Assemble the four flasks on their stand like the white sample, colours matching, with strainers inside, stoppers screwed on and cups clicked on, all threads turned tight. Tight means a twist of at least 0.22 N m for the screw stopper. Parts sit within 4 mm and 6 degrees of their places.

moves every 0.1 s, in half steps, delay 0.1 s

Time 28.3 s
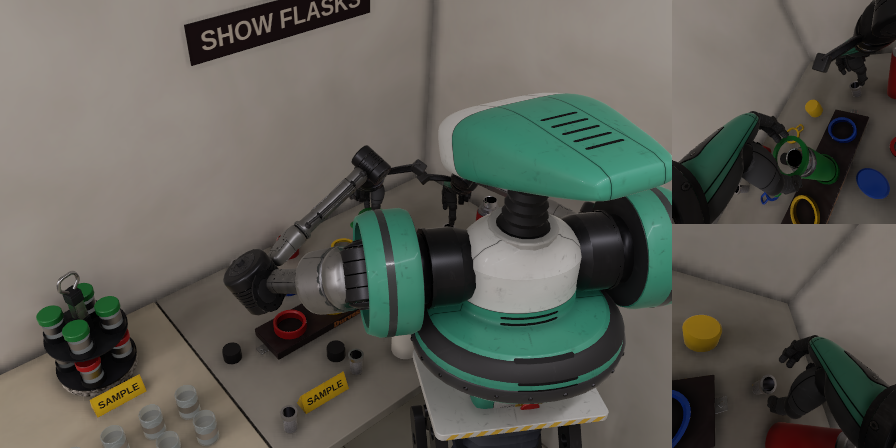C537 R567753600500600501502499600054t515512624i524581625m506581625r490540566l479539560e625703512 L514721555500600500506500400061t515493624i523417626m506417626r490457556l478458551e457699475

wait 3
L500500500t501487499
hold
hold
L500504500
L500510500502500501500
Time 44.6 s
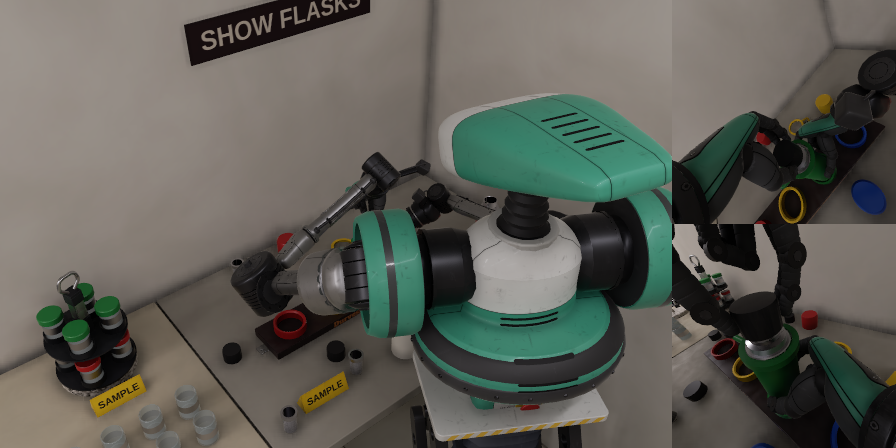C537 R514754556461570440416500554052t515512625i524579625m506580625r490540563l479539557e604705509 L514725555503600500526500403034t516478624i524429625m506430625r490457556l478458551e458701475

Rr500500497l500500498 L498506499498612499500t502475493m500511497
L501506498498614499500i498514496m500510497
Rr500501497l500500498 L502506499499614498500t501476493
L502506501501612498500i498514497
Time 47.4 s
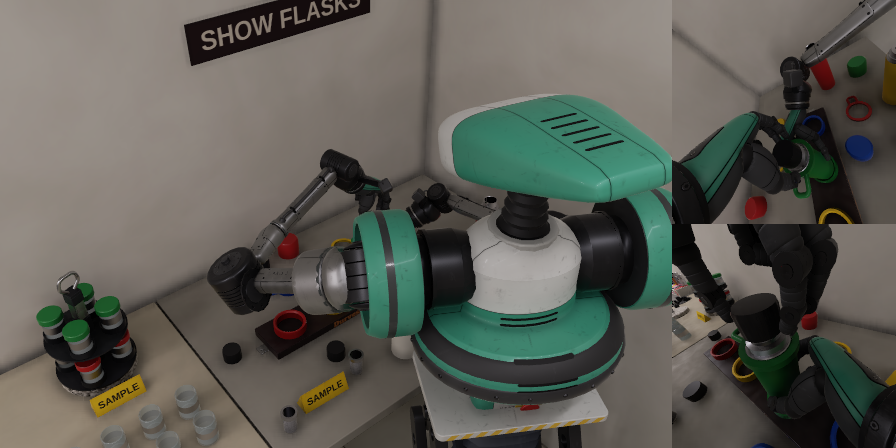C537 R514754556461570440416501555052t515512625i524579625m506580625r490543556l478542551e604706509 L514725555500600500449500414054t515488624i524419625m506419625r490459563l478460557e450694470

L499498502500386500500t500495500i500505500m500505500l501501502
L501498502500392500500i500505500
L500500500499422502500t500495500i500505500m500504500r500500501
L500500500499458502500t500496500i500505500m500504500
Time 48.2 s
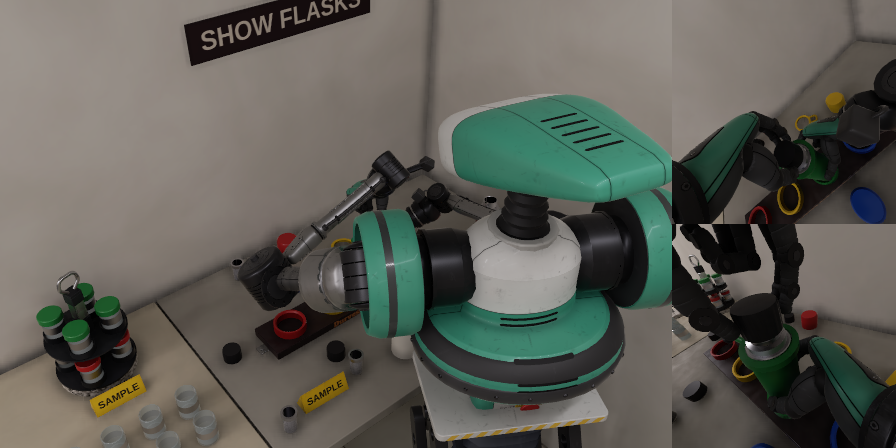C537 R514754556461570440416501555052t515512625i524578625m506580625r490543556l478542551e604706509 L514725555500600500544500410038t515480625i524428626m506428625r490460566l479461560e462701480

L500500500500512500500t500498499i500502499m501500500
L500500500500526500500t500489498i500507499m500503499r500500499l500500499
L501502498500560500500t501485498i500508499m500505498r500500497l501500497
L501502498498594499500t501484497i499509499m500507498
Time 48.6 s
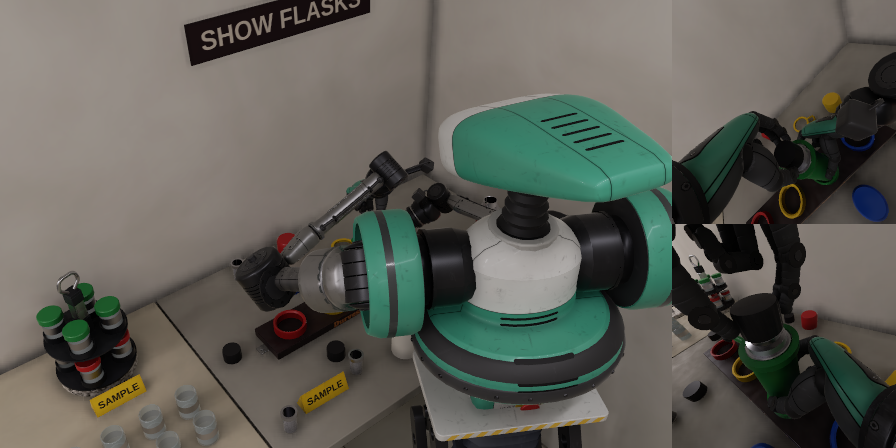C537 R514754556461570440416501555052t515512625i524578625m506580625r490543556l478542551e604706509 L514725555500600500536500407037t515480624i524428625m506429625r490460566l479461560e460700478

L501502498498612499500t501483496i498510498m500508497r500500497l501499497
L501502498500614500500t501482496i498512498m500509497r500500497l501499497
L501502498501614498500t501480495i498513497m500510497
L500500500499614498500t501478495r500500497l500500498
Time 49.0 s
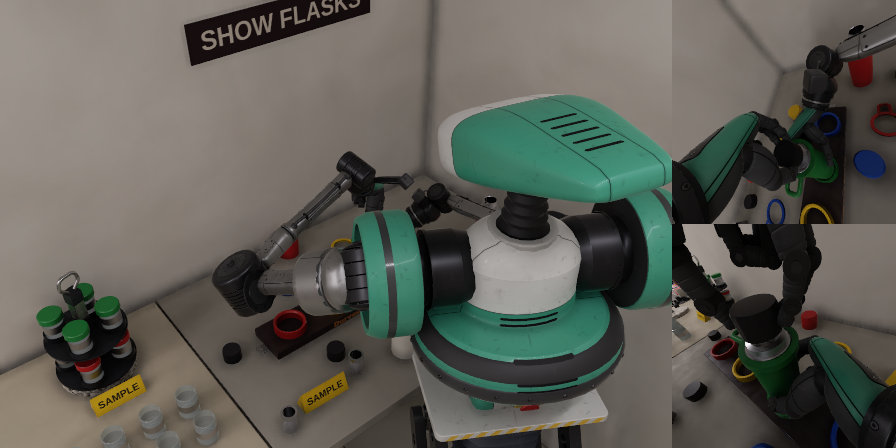C537 R514754556461570440416501555052t515512625i524578625m506580625r490543556l478542551e604706509 L514725555499600500465499406035t516478624i524428626m506429625r490460562l479460556e451695470

L500500500499614498500t501478494r500499497l500500498
L500500500499614498500l500500498
L500500500501614498500
L500500500500614500500t502478494r500499498l500499498
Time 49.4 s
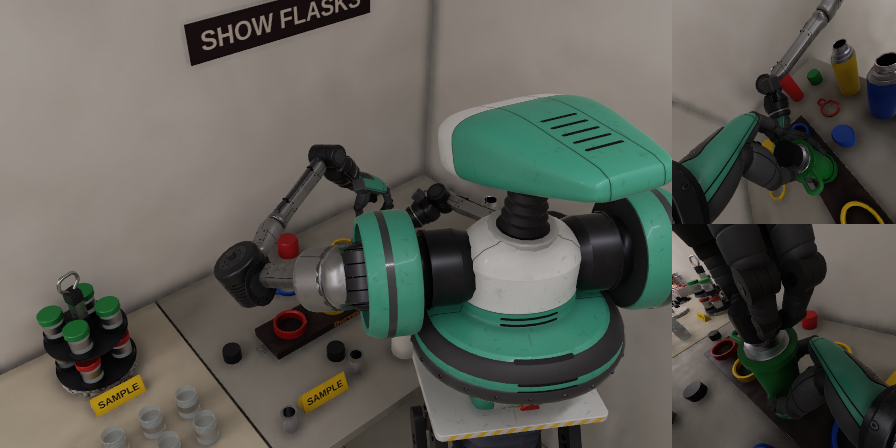C537 R514754556461570440416501555052t515512625i524578625m506580625r490543556l478542551e604706509 L514725555500600500405500470034t515478624i524428626m506429625r490459558l479460553e456693479

L501500498500614500500
L501500498500608500500
L500500500500570500500r499499499l500499499
hold
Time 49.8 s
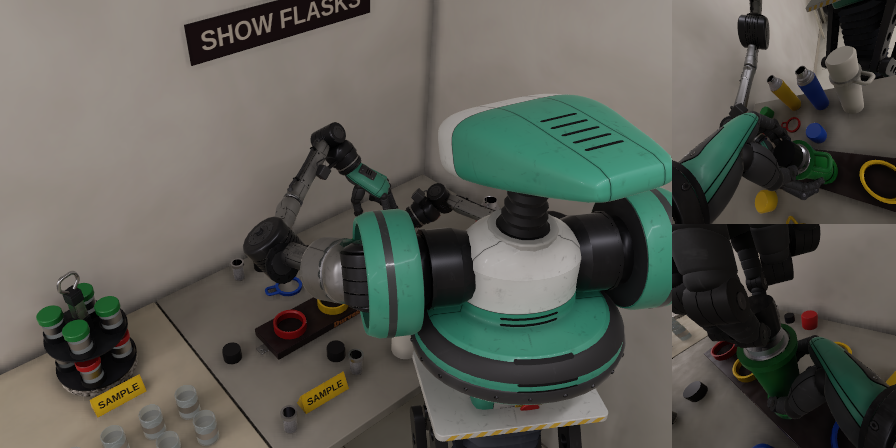C537 R514754556461570440416501555052t515512625i524578625m506580625r490543556l478542551e604706509 L514725555501600500410501544034t515478624i524428626m506429625r490458557l478459551e469690493

hold
L499500498500500500500
hold
Lt502483496i499510498m500507498
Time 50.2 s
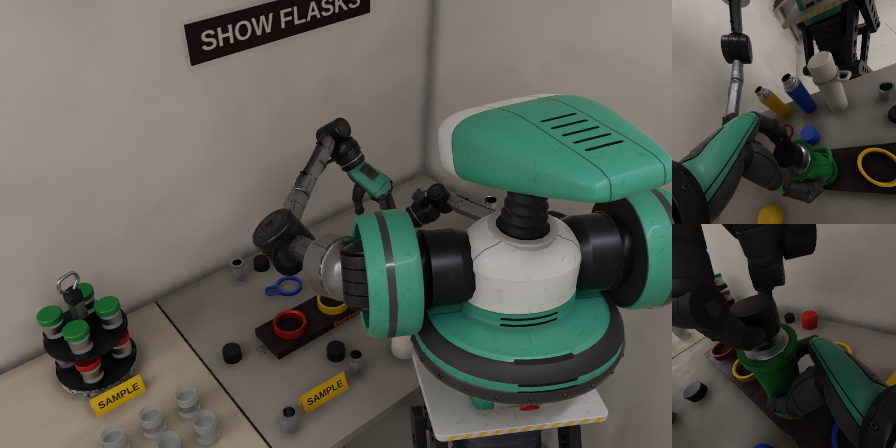C537 R514754556461570440416501555052t515512625i524578625m506580625r490543556l478542551e604706509 L514725555501600500413500549034t515478624i524428626m506429625r490458556l478458551e469689493

L502500501500498500500t501494499i500503499m500503499
L500500500500496500500t500501500i500499500m500499500
L498500499500496500500t500501500i500498500
L498500499500488500500t500501500i500498500m500498500
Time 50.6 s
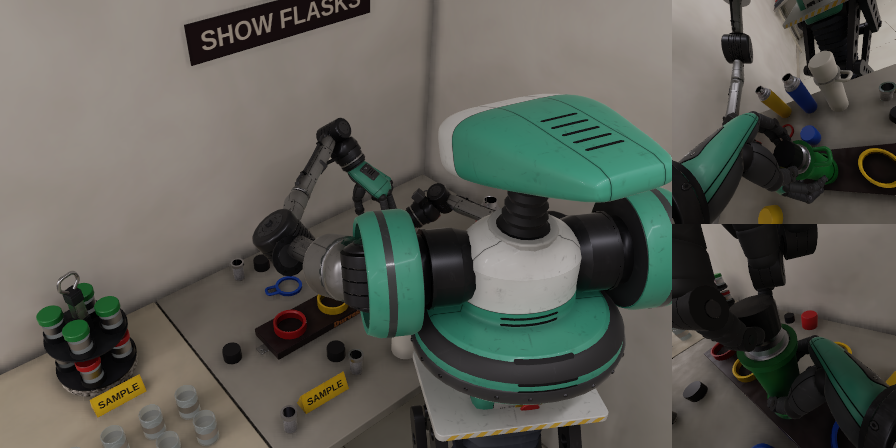C537 R514754556461570440416501555052t515512625i524578625m506580625r490543556l478542551e604706509 L514725555500600500412500547037t515480624i524427625m506429625r490458556l478458551e469690493

L500500500500452500500t500502500i500498500m500497500e465508468
L500500500500412500500t500505500i500495500m500494500r500501501l500501501
L498500499500390500500t501508500i500493500m500491500r501503503
L498500499500386500500t501505500m500494500r500501506l501502505
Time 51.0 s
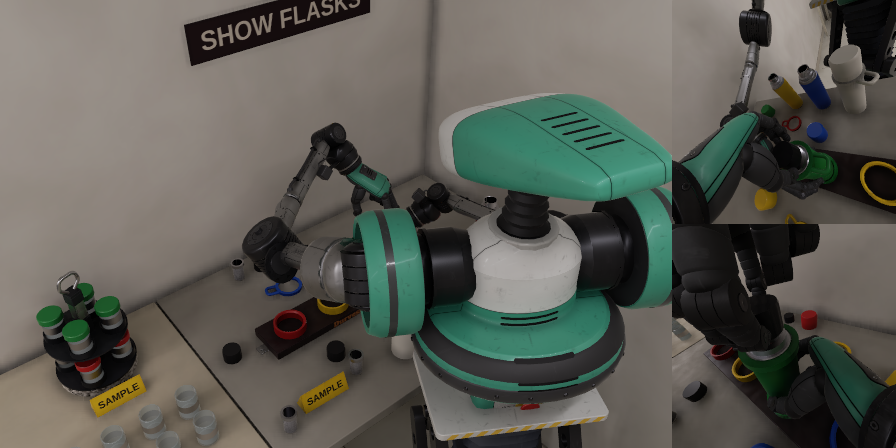C537 R514754556461570440416501555052t515512625i524578625m506580625r490543556l478542551e604705509 L514725555500600500401500517043t514483624i524425626m506425625r490458556l478459551e462691487

L502498501502386501500r500501505l501501504
L504498501502386499500
L501498502502386499500r500500502l500500502
L500498500501386498500r500500502
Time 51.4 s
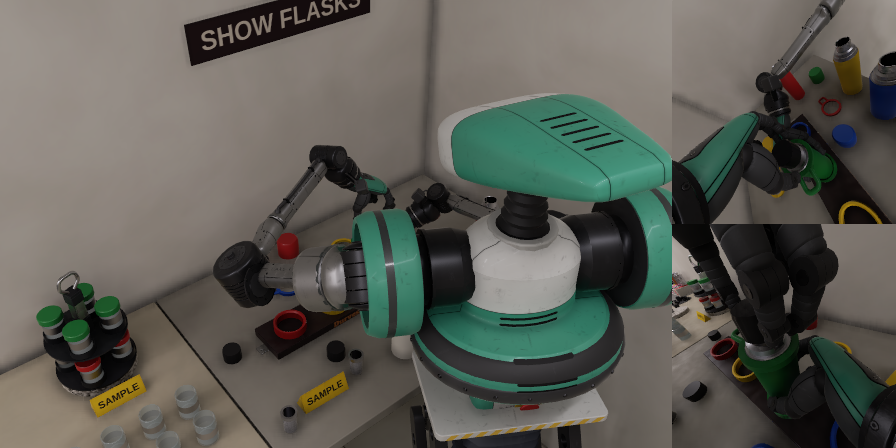C537 R514754556461570440416501555052t515512625i524578625m506580625r490543556l478542551e604705509 L514725555499600500420499440054t515488624i524419625m506419625r490460562l479460555e452693472

L500500500501386498500r500500502l500500502
L501500502502386501500t500497500i500503500m500503500r500500503l501500503
L501500502501386502500t500495500i500505500m500505500
L499498502500392500500i500505500
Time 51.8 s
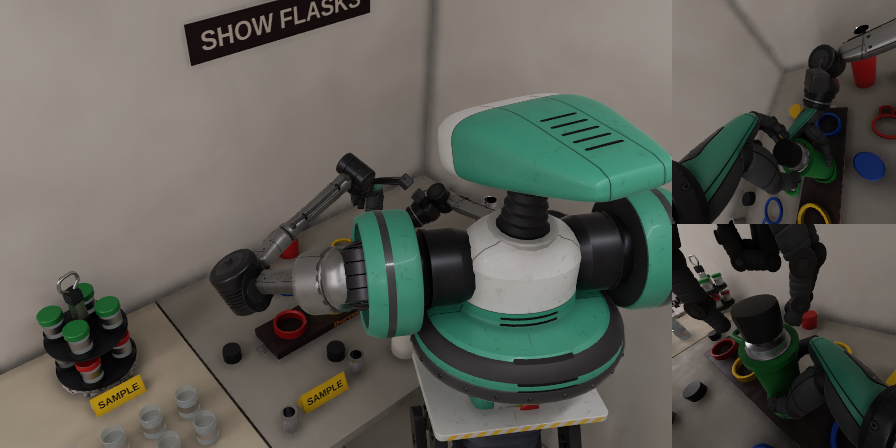C537 R514754556461570440416501555052t515512625i524578625m506580625r490543556l478542551e604705509 L514725555500600500488500401053t515487624i524419625m506419625r490460565l478461558e452695471

L500498500500422500500t500496500i500505500m500505500e546516544
L500500500499458502500t500496500i500505500m500505500
Rt502536491m500483496 L500500500499484502500t499496500i500505500m500505500
L498502499498496501500t499496500i500505500m500505500
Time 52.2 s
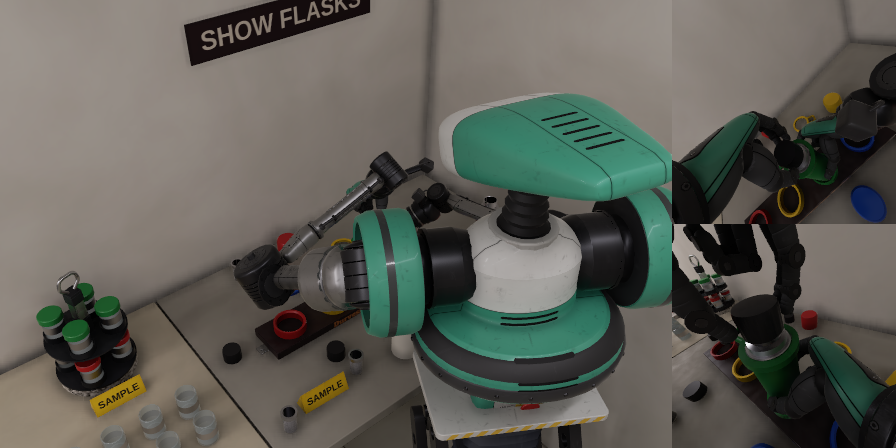C537 R514754556461570440416501555052t515512625i524578625m506580625r490543556l478542551e603705509 L514725555501600501542500409041t516482624i524426625m506426625r490460566l479461559e461699479

Lt500501500i500501500m500505500
L500500500498504501500t500496499i499503499m500502499
L502500499500512500500t501486497i499507498m500504498r500500498l500500498
L501500498500528500500t501478495i499510498m500507497r500500497
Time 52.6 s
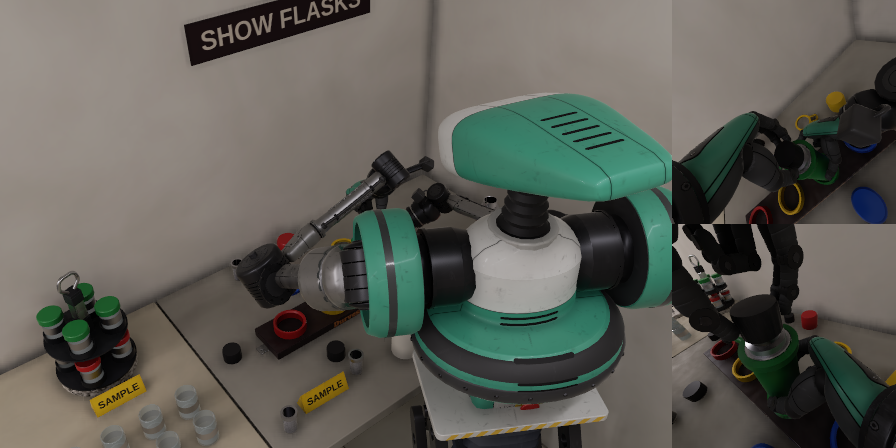C537 R514754556461570440416501555052t515512625i524578625m506580625r490543556l478542551e604705509 L514725555500600500543500410038t515482624i524428626m506430626r490460566l479461559e461699480

L501502498500562500500t501484497i499508499m500506498l501500497
L500502500500594500500t500484497i499509498m500508498r500500497
L501500498498610499500t501484497i498510498r500500497l501500498
L501502498498614499500t501481495i498512497m500509497l500500498
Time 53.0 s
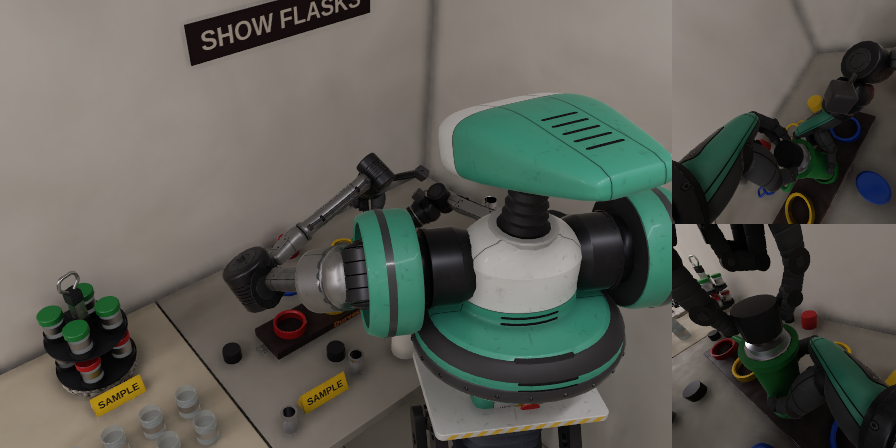C537 R514754556461570440416501555052t515512625i524578625m506580625r490543556l478542551e604705509 L514725555499600500494500400035t515479624i524429625m506429625r490460563l479461556e452695472

L501502498501614498500t501479495m500510497r500500497l500500498
L500502500501614498500t501478494i499512497l500500498
L500500500499614498500r500499497l500499498
L500500500499614498500l500499498
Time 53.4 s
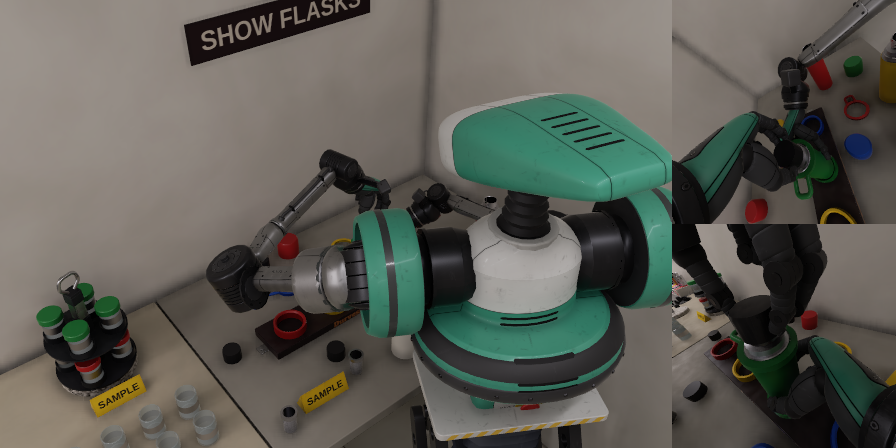C537 R514754556461570440416500555052t515512625i524578625m506580625r490543556l478542551e604705509 L514725555499600500431499427034t515479624i524429625m506430625r490460560l479460554e450692471

L500500500499614498500
L500500500500614500500r500499498l500499499
L502500499500614500500
L501500498500608500500
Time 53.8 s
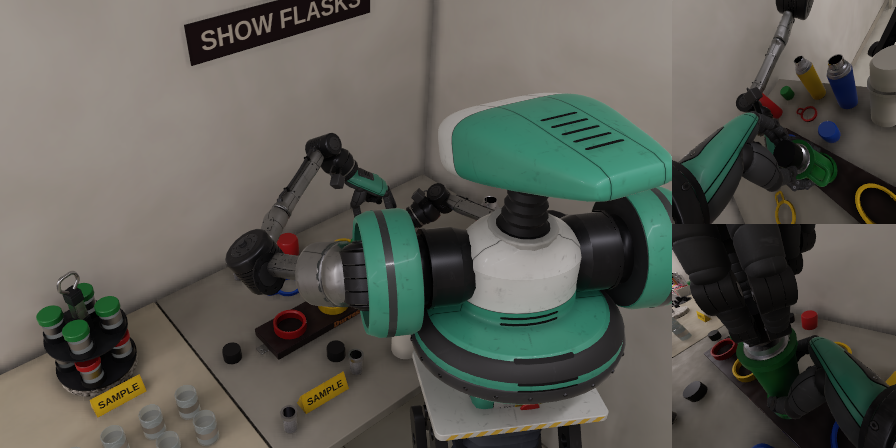C537 R514754556461570440416501555052t515512625i524578625m506580625r490543556l478542551e604705508 L514725555500600500400500510034t514478624i524429625m506430625r490459557l478459552e463691487

L500500500500570500500t503478495r499499499l500499499
hold
hold
R500500500
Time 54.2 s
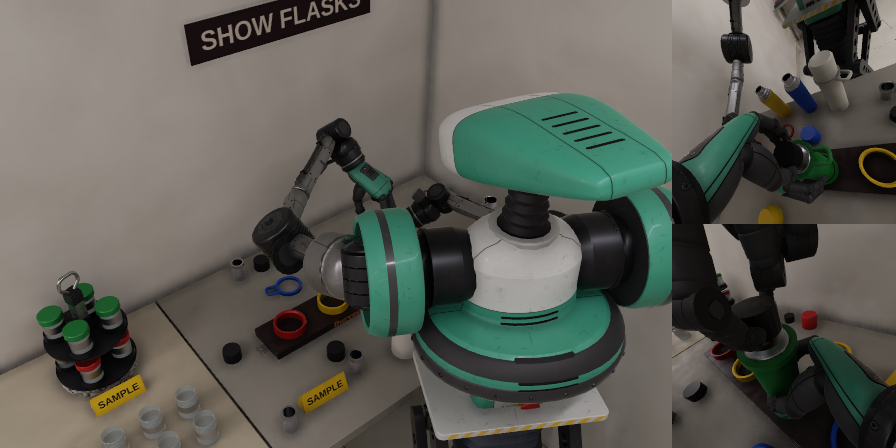C537 R514754556461570440416500555052t515512625i524578625m506580625r490543556l478542551e604705508 L514725555501600500413501549034t514479624i524429625m506430625r490458556l478458551e469689493

Lt502483496i498509498m500508497r500499500
Lt501494499i499503499m500503499
L500500500500496500500t500501500i500499500m500499500r500501500
Lt500501500m500499500r500501500
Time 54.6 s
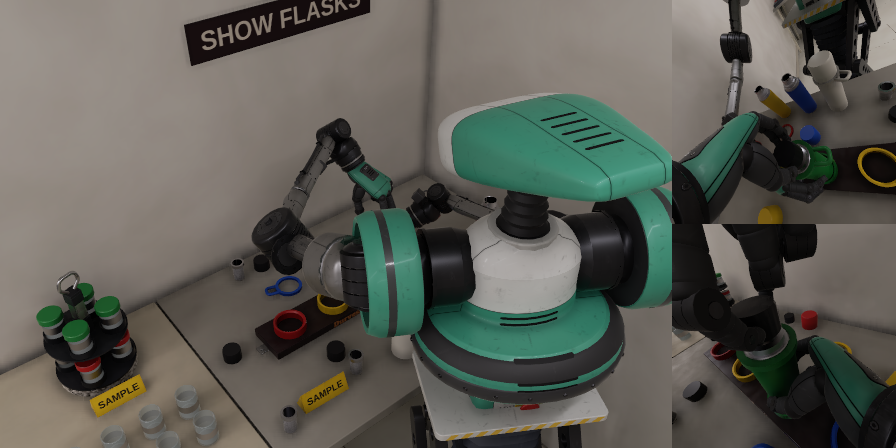C537 R514754556461570440416501555052t515512625i524578625m506580625r490543556l478542551e604705509 L514725555500600500412500548036t514480624i524429625m506429625r490457556l478458551e468689493

L498500499500488500500t500501500i500498500m500498500
L500500500500452500500t501502500i500498500m500498500e463508467
L500500500500412500500t501505500i500494500m500494500r500500501l500501501
L498500499500390500500t501507500i500493500m501491500r500501504l501503503
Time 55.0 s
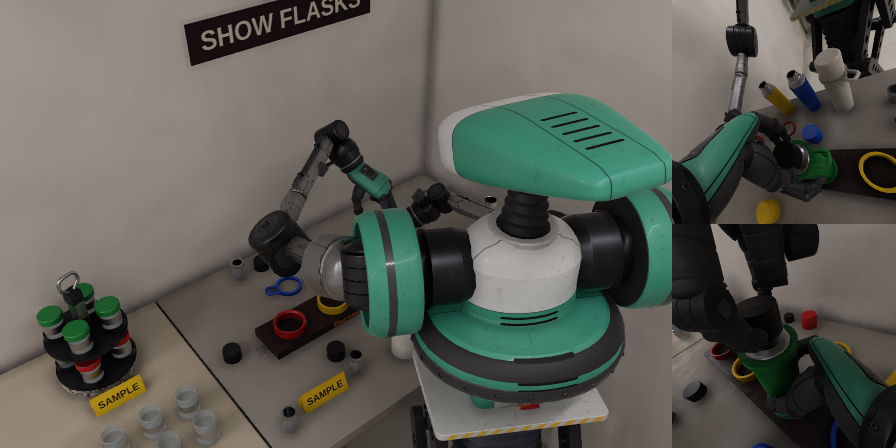C537 R514754556461570440416501555052t515512625i524578625m506580625r490543556l478542551e604705509 L514726555500600500406500535040t514481624i524427625m505427625r490458556l478458551e465690490

L500498500500386500500t500505500m501493500l501503504
L502498501502386499500t500502500r500501507l501501505
L502498501502386499500l500500503
L502498501502386499500r500500504l500500502
